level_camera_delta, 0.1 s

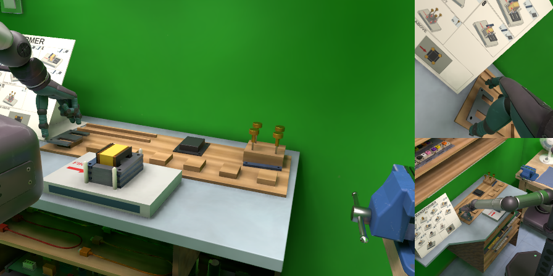R -373 306 852, 11 99 -4, 28 1 96, 96, tips 15 -4 124, 23 115 120, 4 113 124, -10 40 66, -21 39 60. Base. Camera 361, 2 34 94, 100 -6 0

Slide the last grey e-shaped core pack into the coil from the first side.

R500504500t500500500i500500500m500500500r500501500l500500500 B500500500
